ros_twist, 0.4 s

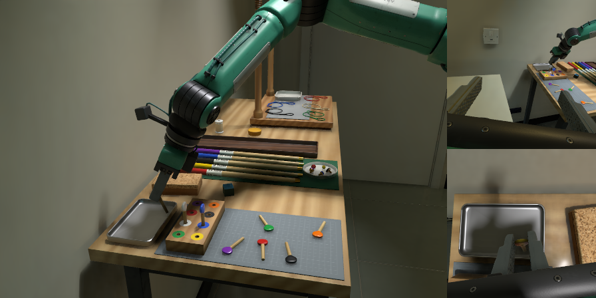R 714 -535 53, 37 -26 -89, -56 -83 0, 19. L 640 88 245, 45 -88 -15, -89 -44 -6, 110. Camera 945 145 429, -46 -80 -37, -86 51 -3

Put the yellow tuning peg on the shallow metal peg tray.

right_twist: {linear: {x: 0.057, y: -0.039, z: -0.039}, angular: {x: 0.00, y: 0.00, z: 0.00}}
right_gripper: {position: 0.014}
left_twist: {linear: {x: -0.001, y: 0.000, z: 0.001}, angular: {x: 0.00, y: 0.00, z: 0.00}}
left_gripper: {position: 0.110}
